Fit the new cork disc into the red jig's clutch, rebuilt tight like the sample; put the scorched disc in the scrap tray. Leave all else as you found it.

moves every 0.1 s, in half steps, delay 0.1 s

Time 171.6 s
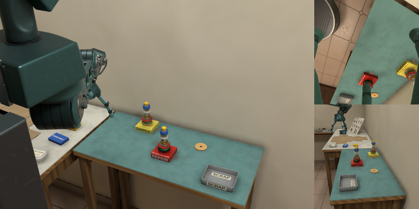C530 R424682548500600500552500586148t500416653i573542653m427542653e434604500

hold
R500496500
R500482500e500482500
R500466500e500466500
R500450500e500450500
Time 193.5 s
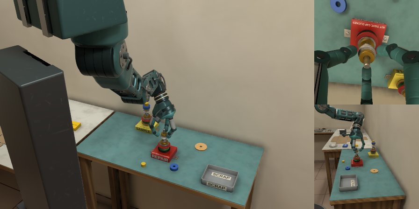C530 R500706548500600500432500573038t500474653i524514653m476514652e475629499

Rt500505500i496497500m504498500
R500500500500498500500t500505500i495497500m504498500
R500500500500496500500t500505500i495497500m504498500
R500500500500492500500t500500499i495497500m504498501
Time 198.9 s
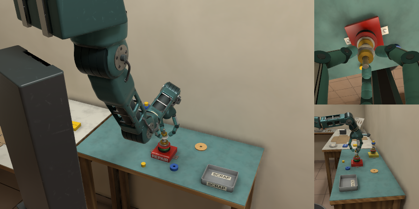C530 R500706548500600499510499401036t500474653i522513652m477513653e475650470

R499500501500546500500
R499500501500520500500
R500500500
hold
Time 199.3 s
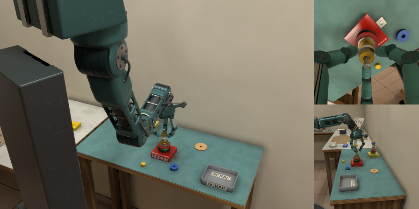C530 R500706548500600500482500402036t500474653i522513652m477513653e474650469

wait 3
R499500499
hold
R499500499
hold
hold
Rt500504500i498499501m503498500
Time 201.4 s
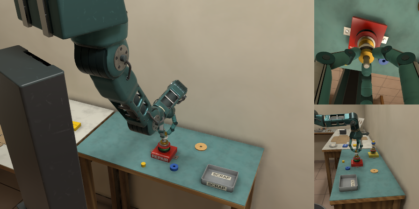C530 R500706548500600500580499441022t500480652i517510652m485509652e482644477

R499498501500374500500
R499498501501374499500
R497498500506376497500
R496498499507376493500
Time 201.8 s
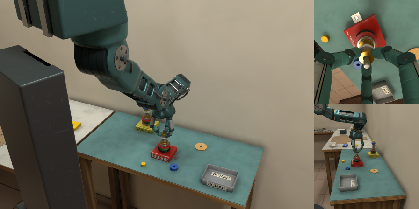C530 R500706548501600501597499524022t500480652i517510652m484509652e489631493

R497498497508376491500
R497498497504374490500
R497498500501374490500
R497498500497376492500
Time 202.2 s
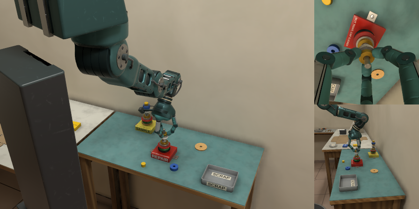C530 R500706548502600508533492594022t500481652i517510652m484509652e484622502

R497498500493376493500
R499498501491374495500i478486486m523486485
R499498501489374498500
R499500501491374497500
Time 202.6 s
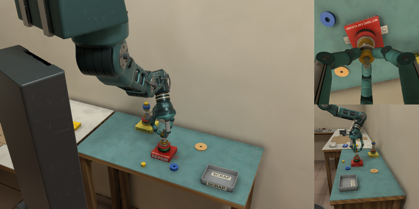C530 R500706548499600502450498586022t500481652i516509652m484510652e477626501

R497500500497374497500
R499498499503374497500
R499498499504374498500i479487486m523486485
R499498499503374500500i479487486m523486485
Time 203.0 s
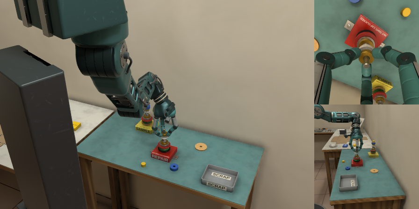C530 R500706548499600499404499527022t500480652i516509652m484509652e472637491

R499498499503374500500i479487487m522486486
R500498497504376498500i479487487m522486486
R500498497504380498500i479486487m522485486
R500498497504398498500i479486487m522485486
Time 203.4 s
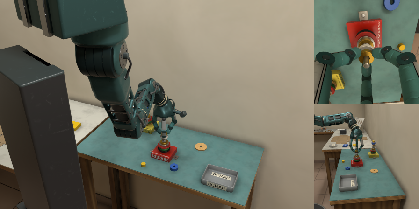C530 R500706548499600498423498436022t500480652i516509652m484509652e470649473

R500498500503424500500i479486487m522485486
R500498500503456500500i479486487m522485486
Ri479486487m522485486
R500498500503496500500i479486486m522485485
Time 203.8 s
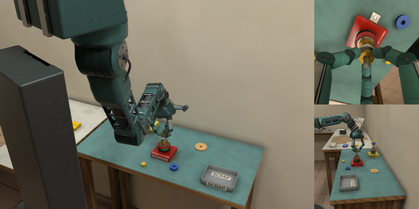C530 R500706548500600499451499413022t500480652i517510652m484509652e472650470

Ri479486486m522485485
Ri479486487m522485486
Ri479486487m522485486
Ri479486487m522485486
Ri479486487m522485486
R500496500i479486487m522485486
Ri479486487m522485486
Ri479486487m522485486
Ri479486487m522485486
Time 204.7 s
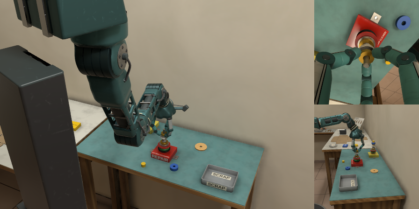C530 R500706548500600500451500413022t500481652i517510652m484509652e472650469

Ri479486487m522485486
Rt500513494i486490492m515490491
Rt500503499i496498499m504497499
R500498500500504500500t500499500i501500500m499500500
R500498500500510500500t500499500i501501500m499501500
R500498500500526500500t500498499i501501499m499501499
R500500500500562500500t500498499i501501499m498501499
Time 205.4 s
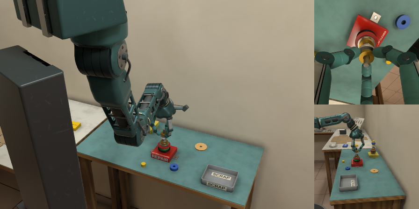C530 R500706548500600500449500414026t500478653i519511653m482510653e471650470

R500502500500594500500t500496500i504502500m496502500
R500500500500614500500
R500500500500622500500
R500500503500624500500
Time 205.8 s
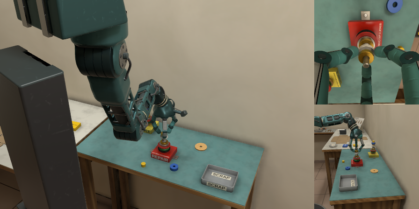C530 R500706548499600500406499466034t500474652i522513652m478512652e470646479

R500500503499624499500
R500498503499624499500
R499498501500624500500
R501498499503624500500
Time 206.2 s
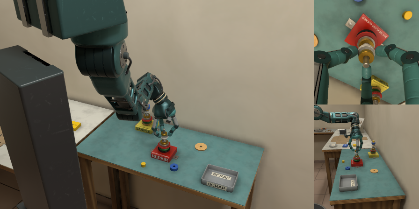C530 R499706548500600501409500541035t500474653i522513652m478513652e472637491

R501498499504624501500
R503500497509624503500
R501500496511624502500
R501500496509624503500
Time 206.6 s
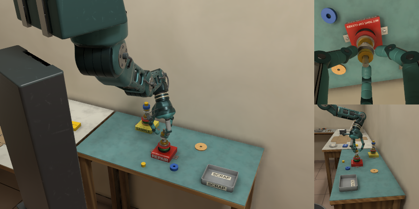C530 R499706548501600505473496596035t500474653i522513652m478513652e479623503

R501498499505624507500
R500498500500624508500
R500502500496624510500
R501502501493624510500
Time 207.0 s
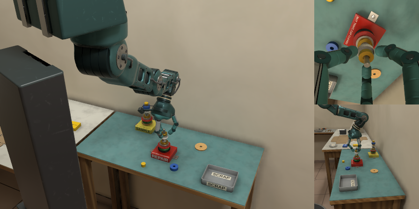C530 R500705548503600507557493582035t500474653i522513652m478513652e486622501

R501500501493624507500
R501500499495624506500
R500500497497624503500
R500500497500624500500
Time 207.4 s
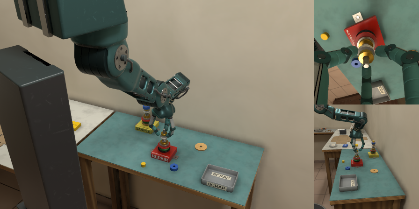C530 R500706548501600500600499498035t500474653i522513652m478513652e488635488

R500502497500624500500
R499502499500624500500
R499500499500624500500
R497500500501620499500
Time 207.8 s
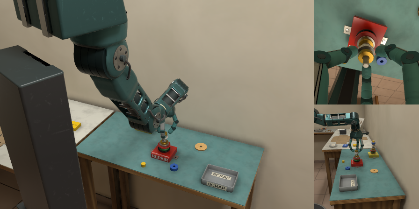C530 R500706548500600499562499422035t500474653i522513652m478513652e480646475

R499500499501616499500
R499500501503594500500
R499498501503568500500
R499500501500538500500
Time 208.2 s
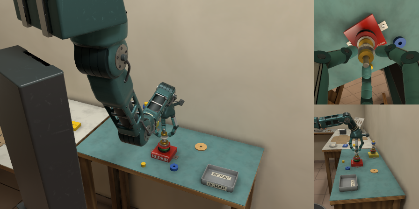C530 R500706548500600500494500400035t500474653i522513652m478513652e474650469

hold
hold
hold
hold
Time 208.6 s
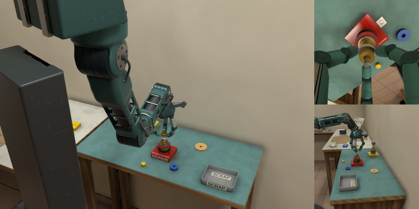C530 R500706548500600500483500402035t500474653i522513652m478513652e474650469

hold
hold
hold
R499502499
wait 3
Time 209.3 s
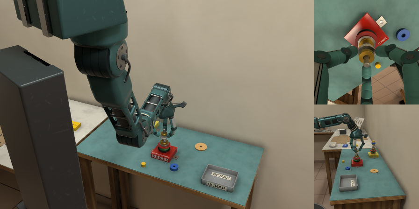C530 R499706548500600500483500401035t500474653i522513652m478513652e473650469

R503500500t500505500i496498500m504497500
R503500500500498500500
Rt500505500i496498500m505497500
R500500500500496500500t500505500i496498500m505497500
R500500500500492500500t500500499i496498500m501500500
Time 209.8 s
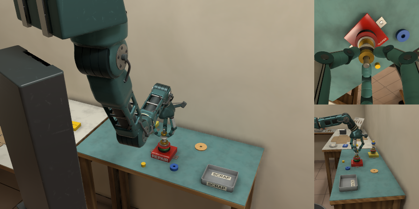C530 R500706548500600500484500401026t500479653i519511652m482511653e474650469

R499500499500482500500t500502499i499500500m502499499
R499500499500448500500t500509496i491495495m511494494
R500500500500412500500t500515494i484491491m518490490
R500500500500388500500t500516493i483490490
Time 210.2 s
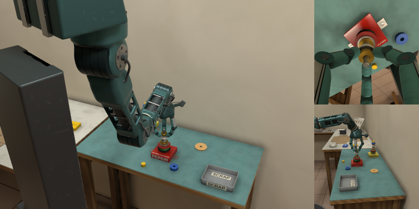C530 R500706548500600499509499400023t500479653i517510652m484509652e476649470

R500498500500380500500t500517492i481489489m518489490
R501498501500376500500t500519491i479488488m520488488
R500498503501376501500t500521490i477486486m522487487
R499498501501376501500i477486486
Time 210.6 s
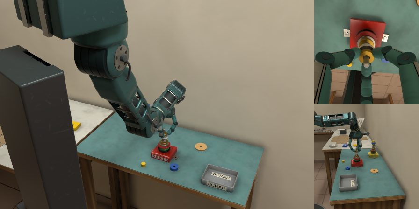C530 R500706548501600499574499432022t500480652i517510652m484509652e482644477

R499498501500376500500t500520490i478486486m522487486
R499498501500374497500i477486486
R499498501503376497500
R497498500505374494500
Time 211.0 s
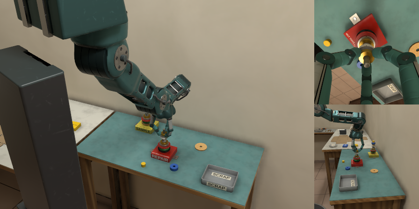C530 R500706548501600501599499513022t500480652i517510652m484509652e489631492

R497498497508376491500
R497498497507374490500
R497498500501374490500
R497498500497374492500
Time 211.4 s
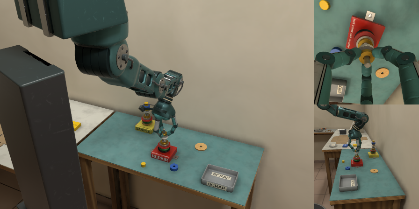C530 R500706548502600508544492590022t500481652i517510652m484509652e484623502

R499498501493376493500
R499498501490376496500
R499500501489374498500
R499500501494374497500
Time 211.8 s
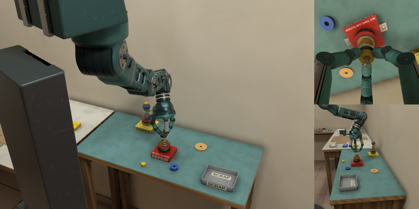C530 R500706548500600504470496595022t500481652i517510652m484509652e479624503

R499498499500374497500
R499498499503374497500
R499500499501374499500i478486485
R499500499501374499500
